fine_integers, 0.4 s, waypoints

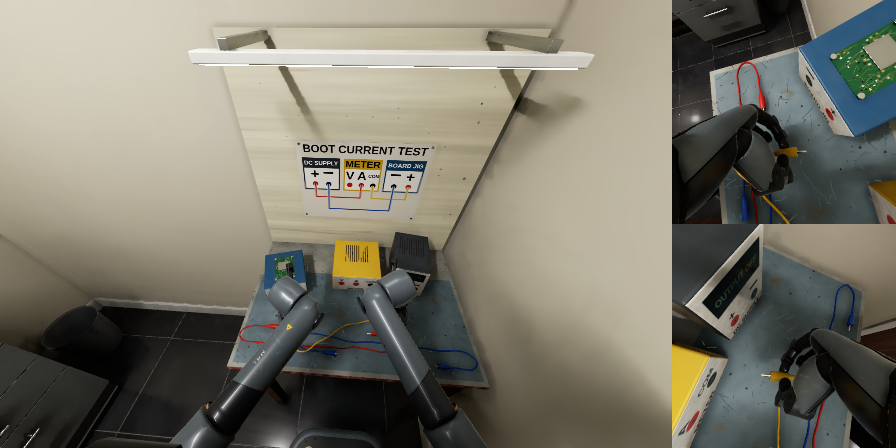R 474 -118 53, 26 48 -84, -18 -83 -53, 0, tips 17 34 107, 25 55 109, 6 45 63, -14 43 56. L 451 127 48, 35 -51 -78, 24 -76 60, 0, tips 17 -34 107, 25 -55 109, 6 -45 63, -14 -42 56. Base. Camera 133 6 744, 73 5 -69, 7 -100 0
47417,-11788,5317,-25666,3283,-2769,0,1668,3420,10731,2469,5533,10892,560,4519,6335,-1360,4320,5617,45111,12688,4810,24640,4622,3561,0,1651,-3381,10727,2464,-5490,10926,560,-4493,6323,-1353,-4247,5626,0,0,0

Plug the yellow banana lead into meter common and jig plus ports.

47879,-9072,3131,-24921,5901,-2461,0,1977,4526,10202,2371,4487,10241,560,4494,6396,-1340,4329,5619,44505,14721,3305,23100,9099,3241,15,1950,-4130,10376,2414,-4838,10572,560,-4444,6357,-1330,-4171,5669,3,0,1
